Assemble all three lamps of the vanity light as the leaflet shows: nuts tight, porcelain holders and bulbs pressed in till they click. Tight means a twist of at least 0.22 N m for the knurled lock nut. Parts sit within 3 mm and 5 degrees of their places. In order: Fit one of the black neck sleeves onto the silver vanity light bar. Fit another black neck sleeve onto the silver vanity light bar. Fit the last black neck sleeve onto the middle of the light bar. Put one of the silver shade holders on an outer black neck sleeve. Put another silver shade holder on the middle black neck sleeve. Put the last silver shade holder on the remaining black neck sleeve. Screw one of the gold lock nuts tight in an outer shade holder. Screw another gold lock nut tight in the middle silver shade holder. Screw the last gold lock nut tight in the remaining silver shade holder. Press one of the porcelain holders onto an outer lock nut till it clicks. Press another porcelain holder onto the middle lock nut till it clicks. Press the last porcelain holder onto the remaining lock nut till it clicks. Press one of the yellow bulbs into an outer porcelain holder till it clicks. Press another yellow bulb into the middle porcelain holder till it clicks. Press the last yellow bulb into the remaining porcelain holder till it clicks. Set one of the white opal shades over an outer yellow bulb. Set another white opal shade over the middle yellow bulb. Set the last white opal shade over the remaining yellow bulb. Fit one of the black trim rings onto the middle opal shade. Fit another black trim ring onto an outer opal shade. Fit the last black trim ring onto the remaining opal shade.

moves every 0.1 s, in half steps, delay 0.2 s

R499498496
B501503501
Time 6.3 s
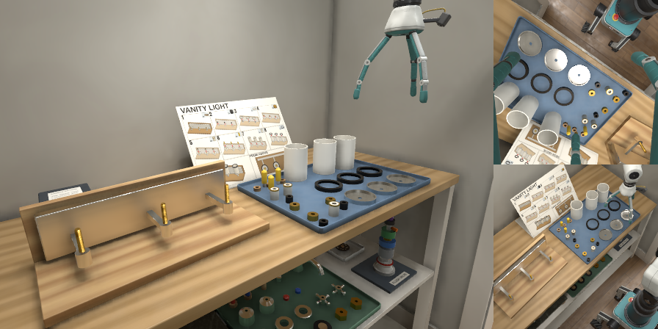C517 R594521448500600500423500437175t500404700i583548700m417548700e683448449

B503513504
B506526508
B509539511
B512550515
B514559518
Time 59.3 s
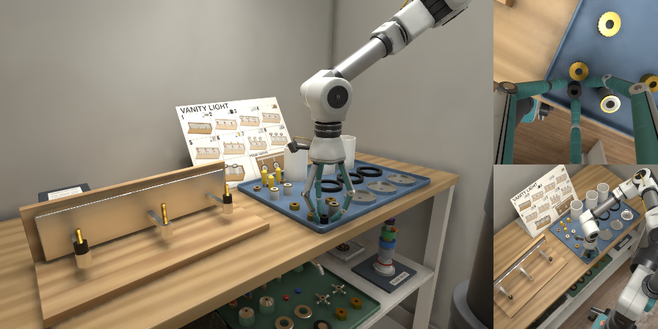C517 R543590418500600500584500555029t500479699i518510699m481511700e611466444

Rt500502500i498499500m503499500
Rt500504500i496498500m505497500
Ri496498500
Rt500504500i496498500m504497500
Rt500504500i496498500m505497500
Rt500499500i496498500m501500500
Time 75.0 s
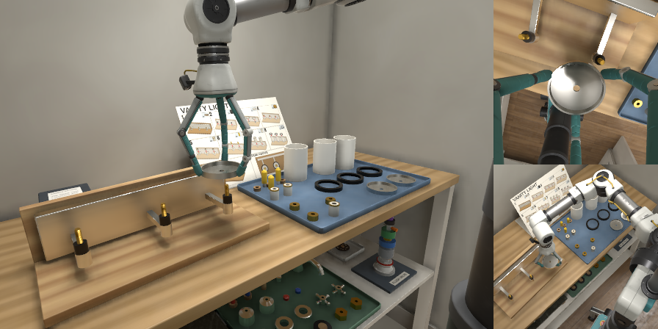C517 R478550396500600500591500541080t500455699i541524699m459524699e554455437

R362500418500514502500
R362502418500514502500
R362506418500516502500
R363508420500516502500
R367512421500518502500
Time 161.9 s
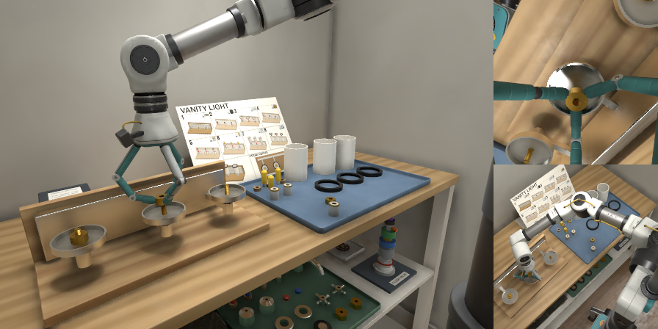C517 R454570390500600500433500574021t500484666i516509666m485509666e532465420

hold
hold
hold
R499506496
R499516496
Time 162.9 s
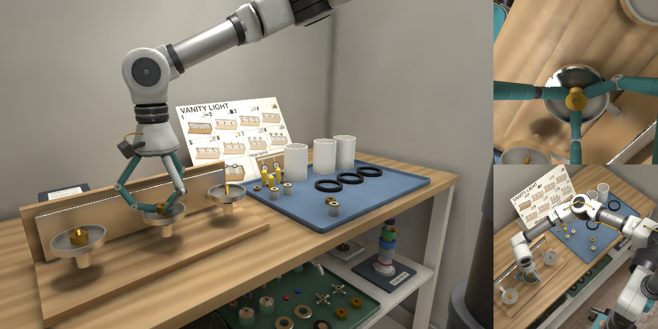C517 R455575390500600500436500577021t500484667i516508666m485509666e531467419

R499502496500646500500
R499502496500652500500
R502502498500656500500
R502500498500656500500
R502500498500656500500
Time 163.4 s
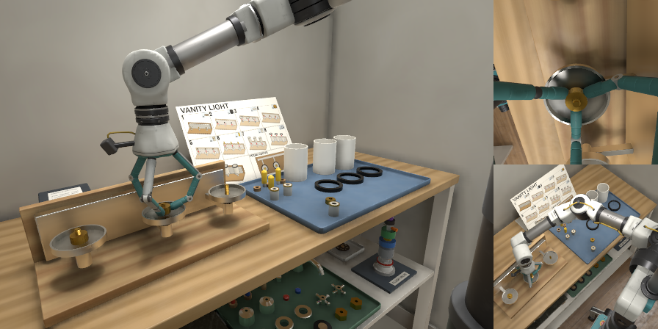C517 R454575390500600500520500598021t500484667i516508666m485509666e531467419

R502500498500656500500
R502500498500656500500t500507497i488495494
R502500498500654500500e498498498
R502500498500654500500
R502500498500654500500
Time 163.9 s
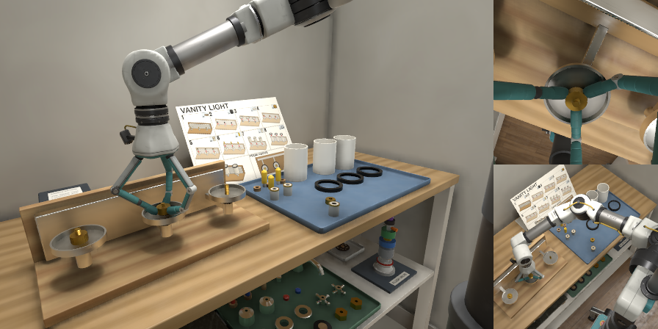C517 R454575390499600500594500533021t500484667i516508666m486509666e531467419

R502500498500654500500
R502500498500656500500
R501500496500656500500
R501500496500656500500
R503500495500654500500
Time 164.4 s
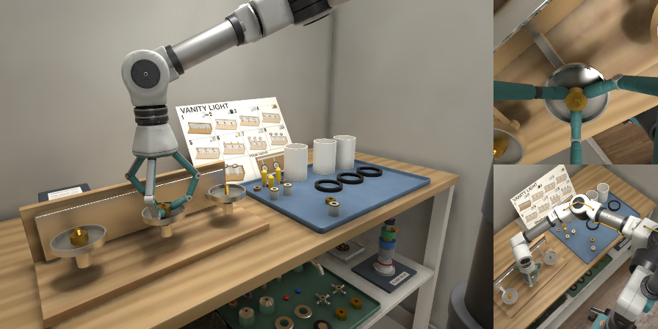C517 R454575390500600500577500436021t500484667i516508666m485509666e531467419

R503500495500654500500e498498498
R503500495500654500500
R501500496500654500500
R501500496500654500500t500508496i489496494
R501500496500654500500
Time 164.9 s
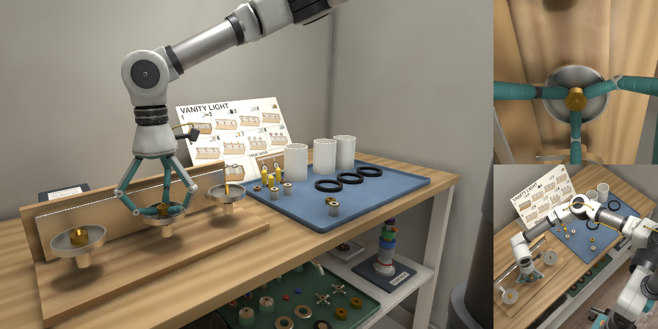C517 R454575390500600500486500401021t500484667i515508666m485509666e531466419

R501500496500648502500
R501498496500610502500
hold
R501498496500528500500
hold
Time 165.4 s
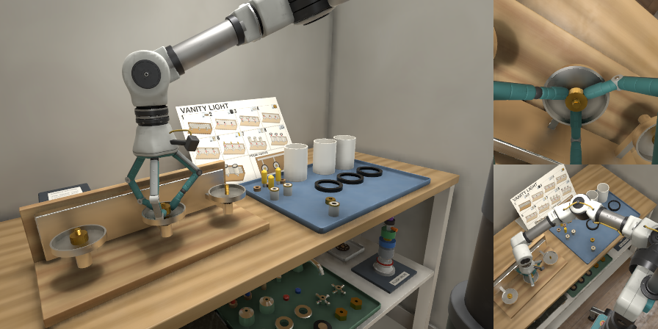C517 R455575390500600500416500445021t500484667i515509666m485509666e531466419

hold
hold
R499500496500498500500t500506497i492496496m509495496
R499500496500494500500t500502499i497499499m503498499
R499500496500492500500t500499500i501500500m500500501
R499498496500488500500t500499500i501501500m499501500
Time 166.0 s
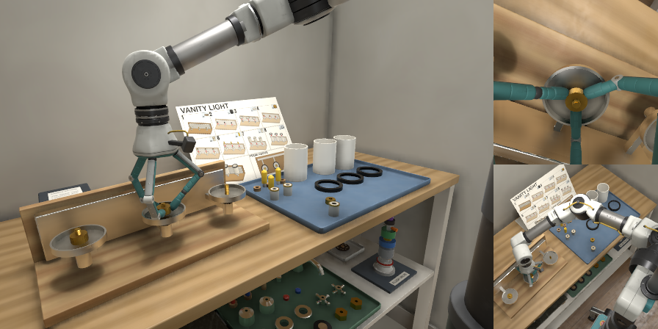C517 R455575390500600500414500448021t500484667i515509666m485509666e531466419

R499498496502482500500t500498500i502501500m499501500
R499496496502470500500t500498500i502501500m498502500
R499494496502436500500t500494500i504502500m496503500
R500494498500400500500t500494500
R500496498500370500500t500496500i502501501m498501500
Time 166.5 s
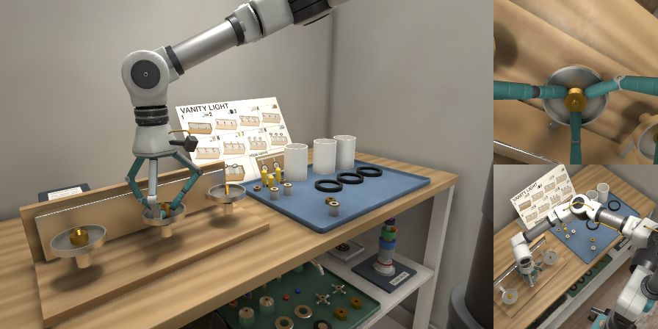C517 R454575390500600500424500435029t500480667i518511666m482511667e531466419

R500498500500356500500m499500501
R500498498500352500500
R500498498500350500500
R500498498500350500500e498498498
R500498498500348500500
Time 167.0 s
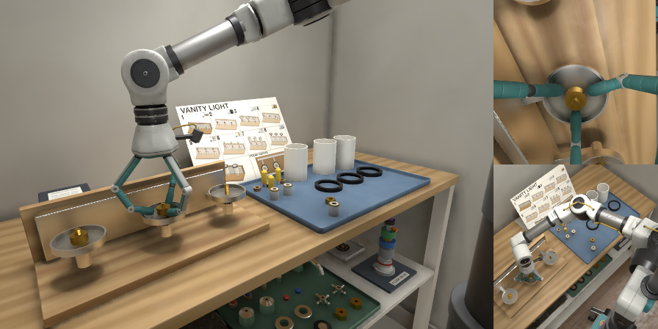C517 R454575390500600500504500400035t500476667i520512667m479512668e531467419

R500498498500348500500
R501498496500348500500
R501498496500348500500
R502498498500348500500
R500498498500348500500
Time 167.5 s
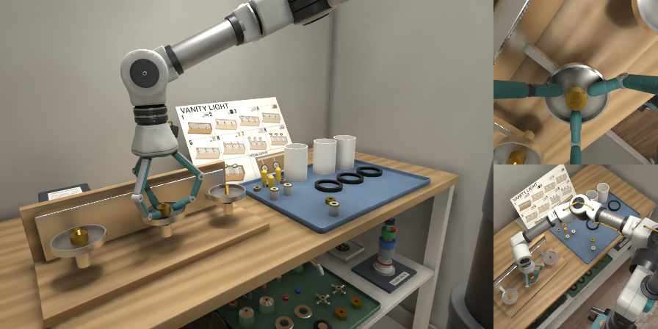C517 R454575390500600500587500450035t500476667i520512667m479512668e531467419

R500498498500348500500
R500498498500348502500
R501498496500348502500
R502498498500348500500
R501498496500348500500
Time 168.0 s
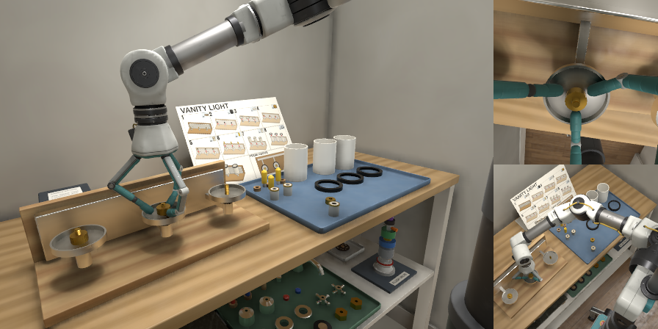C517 R454575390500600500589500546035t500476667i520512667m479512668e531467419

R500498498500348500500
R499498496500348500500
R500498498500348500500e500496500
R500498498500348500500
R500496498500348500500
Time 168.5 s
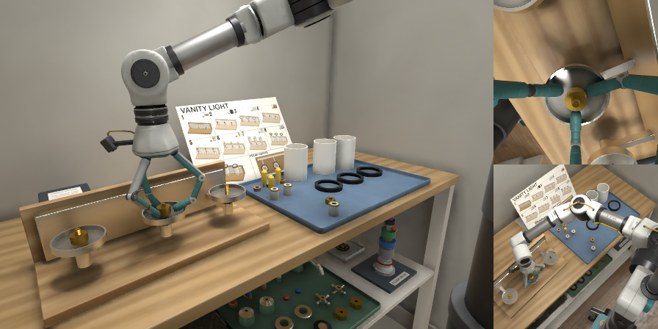C517 R454575390500600500508500600035t500476667i520512667m479512668e531467419

R501498496500348500500
R502498498500348500500
R502498498500356500500
R500498498500394500500
R500498498502438500500
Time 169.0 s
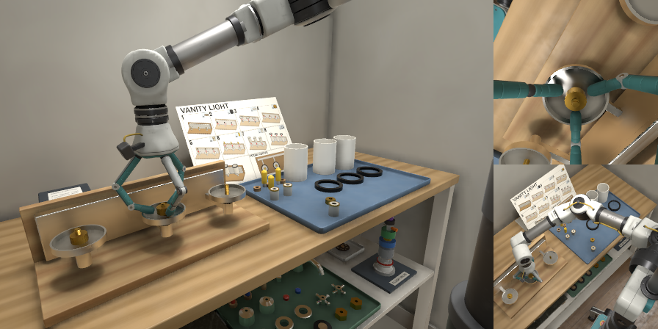C517 R454575390500600500420500560035t500476667i520512667m479512668e531467419

hold
hold
hold
hold
R501498496500502500500t500502500i498499500m502499500
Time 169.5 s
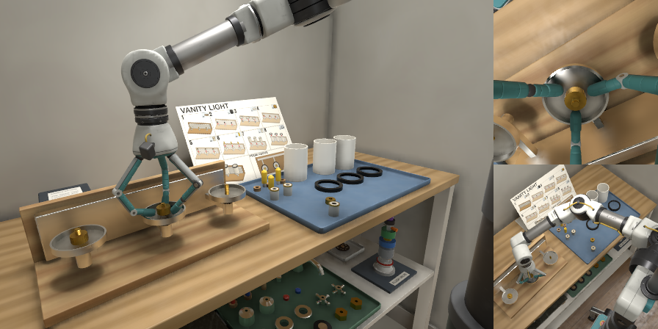C517 R454575390500600500407500537035t500476667i520512667m479512668e531467419

R501498496500506500500t500505500i496498500m504497500
R499498496500510500500i496498500m504497500
R500498498500514500500t500505500i496498500m504497500
R500498498500526500500t500505500i496497500m505498500
R502498498500542500500t500501500i496497500m505498500
R502498498500574500500t500502499i498499499m503499499
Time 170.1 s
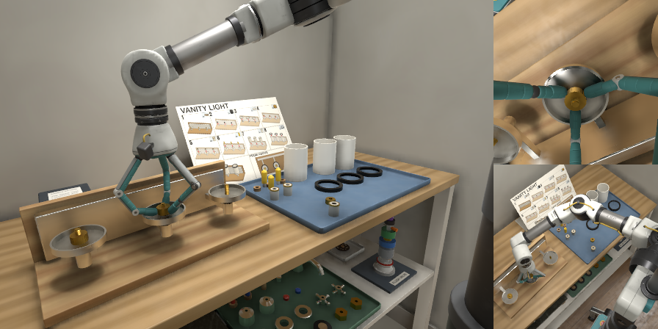C517 R454575390500600500410500543024t500482667i516509668m484509668e531467419

R499498496500606500500t500506496i492496495m507495495
R499498496500630500500t500511494i487494492m511492492
R499498496500644500500t500511494i486494492m512491492e498498498
R499496496500648500500
R499496496500650500500
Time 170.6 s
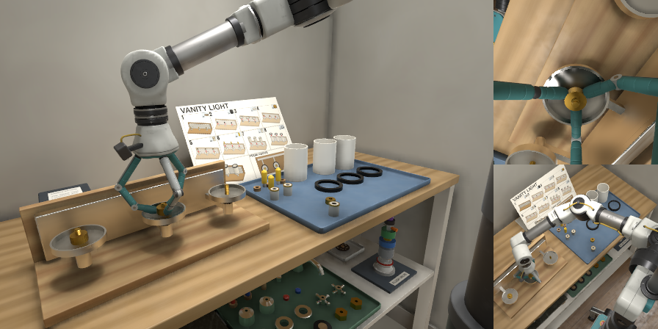C517 R454575390500600500455500589021t500483666i515508667m485509667e531467419

R500496498500650500500
R502496498500650502500
R502496498502650502500
R501496496502648500500
R499496496500648500500
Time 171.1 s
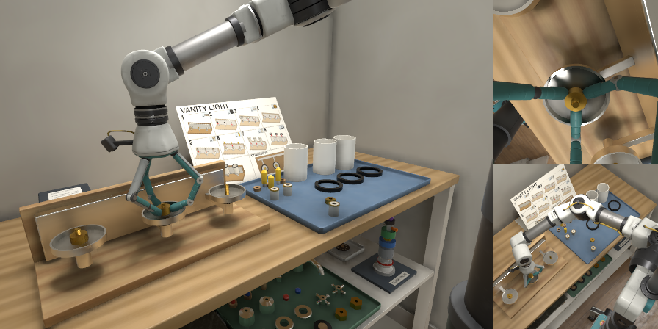C517 R454575390500600500550500586021t500483666i515508667m485509667e531467419

R499496496500650500500
R499496496500650500500
R499496496500650500500e498496498
R499496496500650500500
R499496496502650500500
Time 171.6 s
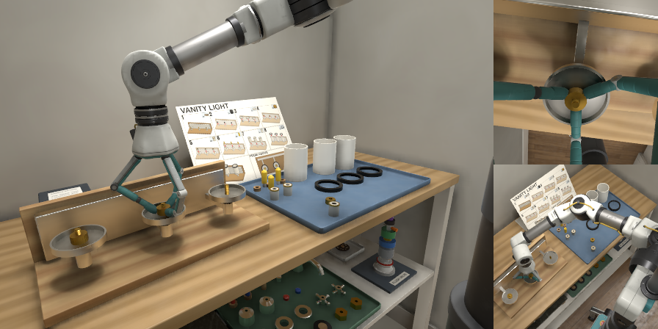C517 R454575390500600500600500506021t500483666i515508667m485509667e531467419

R499496496502650500500
R499496496502650500500
R499496496500648500500
R500496498500648500500
R500498498500650500500
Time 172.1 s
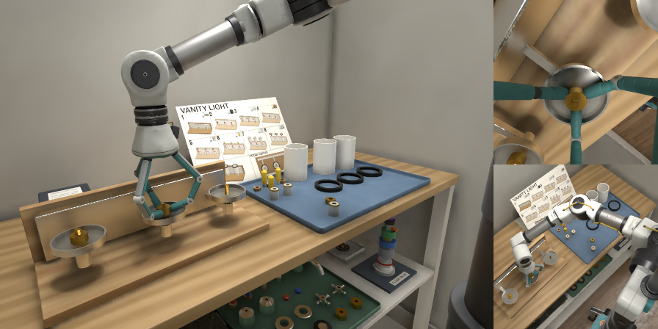C517 R454575390500600500559500420021t500483666i515508667m485509667e531467419

R500498498502650500500
R499496496502650500500
R499496496502650500500e498496498
R500496498500650500500t500509495i486494492m512491492
R500496498500642500500
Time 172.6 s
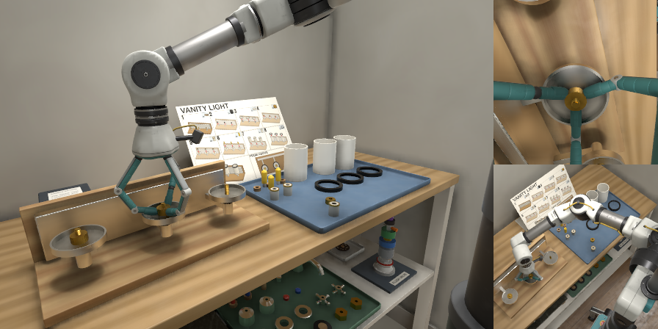C517 R454575390500600500466500406021t500483666i515508667m485509667e531467419

R500496498500606500500
hold
hold
hold
hold
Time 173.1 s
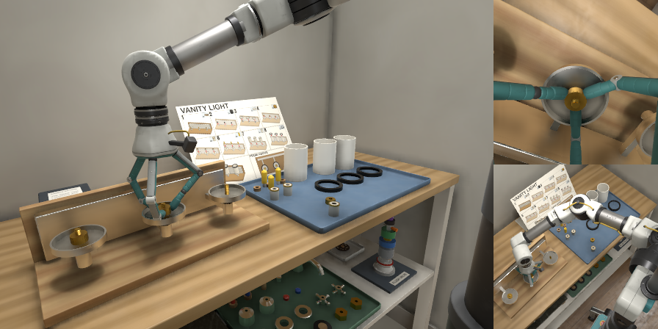C517 R454575390500600500416500446021t500483666i515508667m485508667e531466419

hold
R500496498500498500500t500507496i489496494m509493494
R500496498500494500500t500502499i496498498m503497498
R500496498500492500500t500499500i501500500m499500500
R500498498500490500500t500499500i501501500m499501500
R500498498500484500500t500499500i502501500m499501500
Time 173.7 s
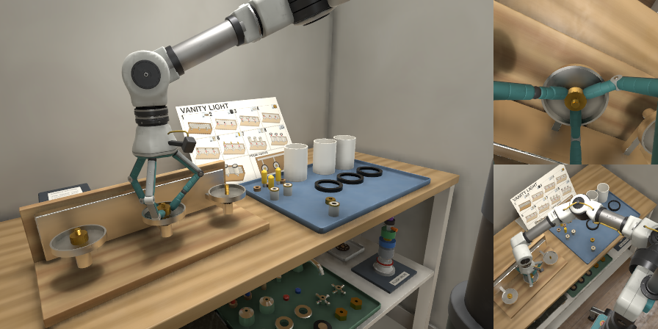C517 R454575390500600500416500446022t500482667i515508667m485508667e531466419

R502498498500472500500t500498500i502501500m498501500
R501498496500436498500t500495500i504502500m496503500
R501498496502400498500t500495500i504502500
R501498496502370500500t500497500m497502500
R501498496500356500500i501501500
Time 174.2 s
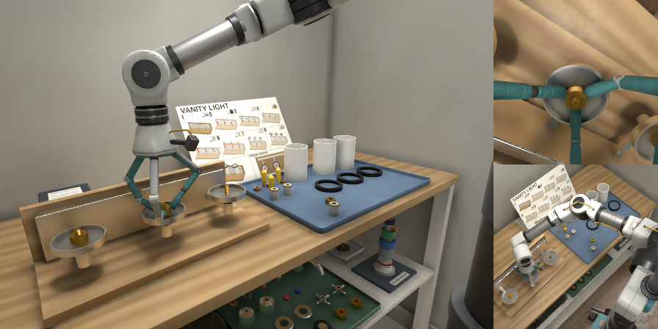C517 R454575390500600500429500430031t500478667i519511667m481511668e531467419

R502498498500352500500
R502498498500350500500
R500498498500350500500t500500501e498498498
R499498496500348500500
R500498498502348500500
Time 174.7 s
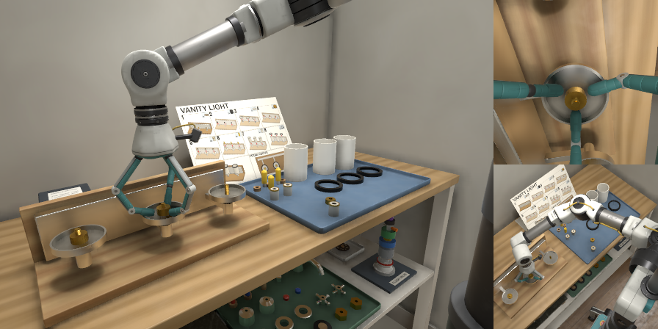C517 R454575390500600500515500401035t500476667i521512668m479512668e531467419

R502498498502348500500
R502498498500348500500
R501498496500348500500
R500498498500350500500
R500498498500350500500
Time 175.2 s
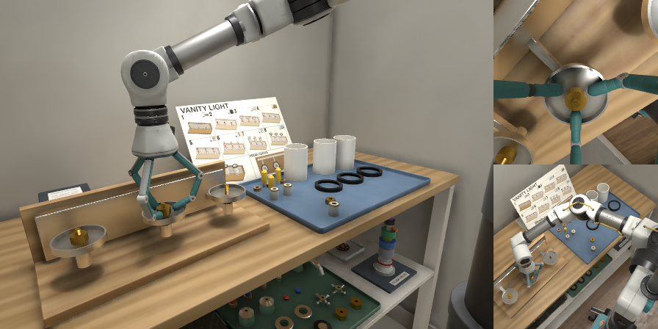C517 R454575390500600500592500460035t500476668i521512668m479512668e531467419

R500498498500350500500
R502498498500348500500
R502498498500348500500
R501498496500348500500
R499498496500348500500
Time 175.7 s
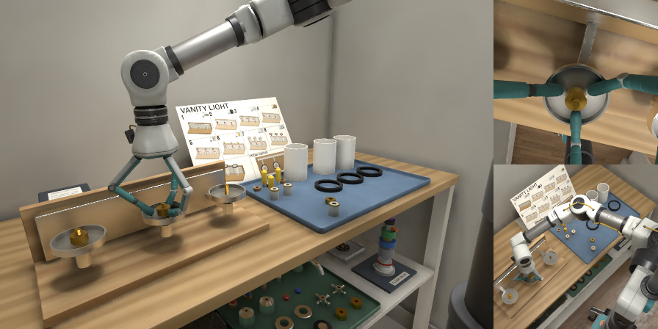C517 R454575390500600500583500555035t500476668i521512668m479512668e531467419

R499498496500348500500
R500498498500348500500e500496500
R500498498500350500500
R500498498500350500500
R499498496500350500500
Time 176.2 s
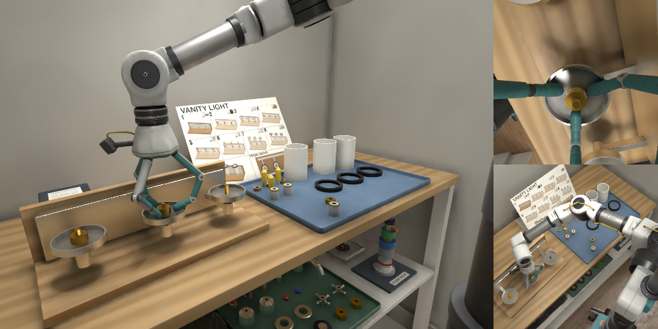C517 R454575390500600500498500600035t500476668i521512668m479512668e531467419

R502498498500348500500
R502498498500356500500
R502498498500392500500
hold
hold
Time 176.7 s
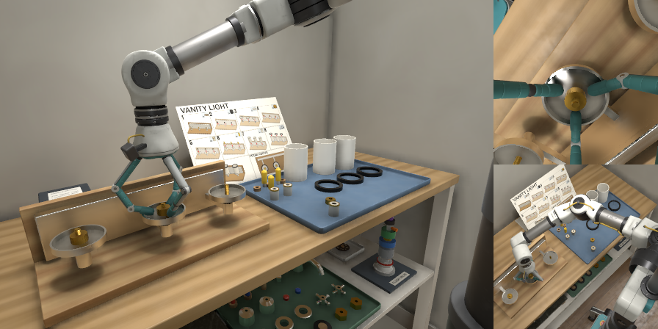C517 R454575390500600500415500553035t500476668i521512668m479512668e531467419

hold
hold
hold
R499498496502502500500t500503500i498499500m503498500
R499498496502506500500t500505500i496497500m504497500
R500498498502510500500t500505500m504497500
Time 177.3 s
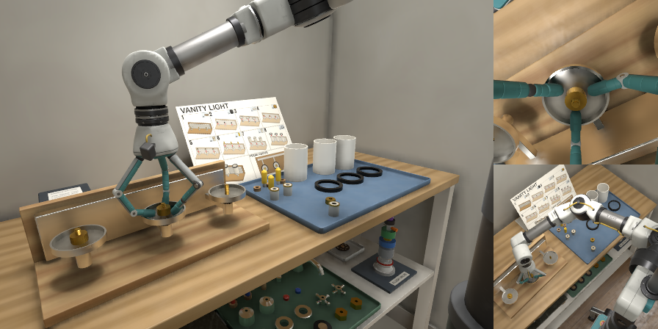C517 R454575390500600500407500537035t500476668i521512668m479512668e531467419

R500498498500514500500t500505500i496498500m505498500
R502498498500526500500t500505500i496498500m505498500
R502498498500542500500t500500499i496498500m501500500
R499498496500574500500t500503498i498499499m502498498
R500498498500606500500t500507495i493496495m507495495
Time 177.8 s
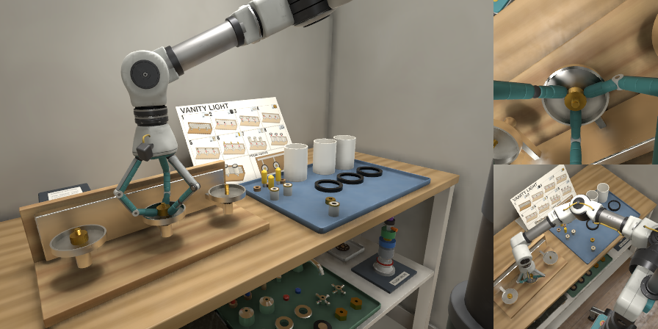C517 R454575390500600500411500545023t500482669i516509668m485509668e531467419

R500498498500630500500t500510495i490496494m510493494
R500498498500644500500e500496500
R500496498500648500500t500508496m509493495
R500496498500650500500
R500496498500650500500t500509496i489495494m511492494
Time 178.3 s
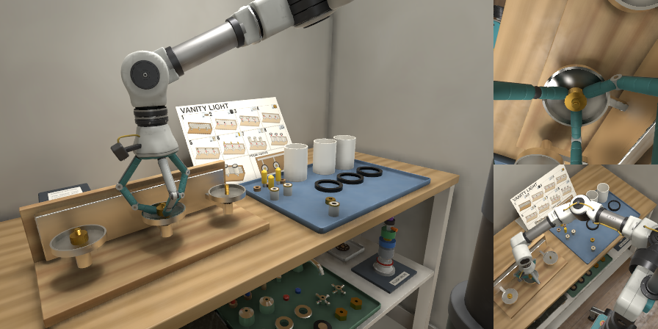C517 R454575390500600500464500593021t500483667i515508667m485509667e531467419

R502496498500650500500t500510495i488495493m512491493
R502496498502650500500t500511494i487494492m513491492
R502496498502648500500
R501496496502648500500
R501496496500650502500t500510495
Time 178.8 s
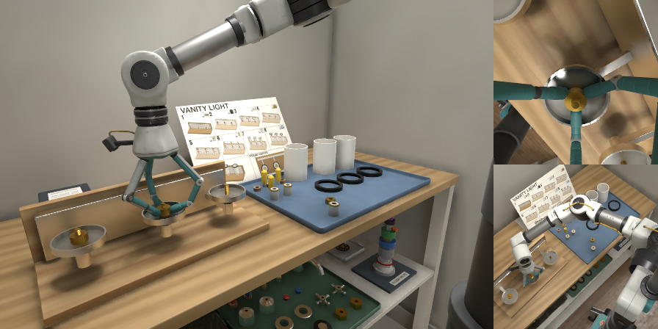C517 R454575390500600500559500581021t500484667i515508667m485509667e531467419

R501496496500650502500t500507497i491496495m510493495
R501496496500650502500t500508496i489495494m511492494
R501496496500650500500t500509496i488495494m512491493
R499496496500650500500t500510495i487494493m513491492e495496497
R499496496500650500500i486494492
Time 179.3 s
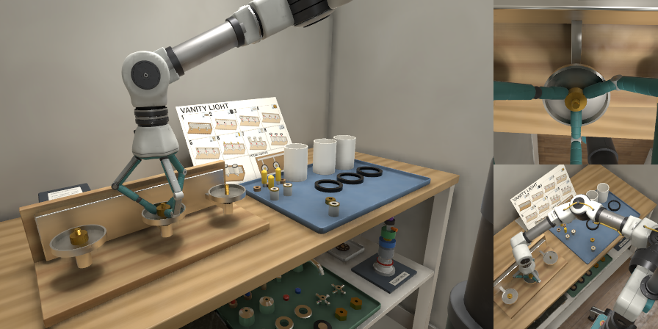C517 R454576390500600500600500496021t500483667i515508667m485509667e531467419

R499496496500648500500
R499496496500648500500
R499496496500650500500
R499496496502650500500
R499496496502650500500
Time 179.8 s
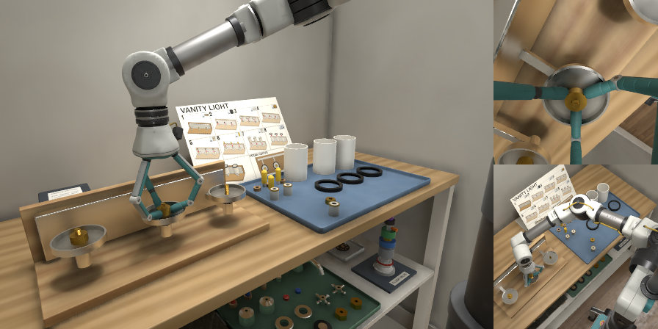C517 R454576390500600500552500414021t500484667i515508667m485509667e531467419

R499496496502650500500
R499496496500650500500
R499496496500650500500
R500496498500642500500e498498498
R500496498500606500500
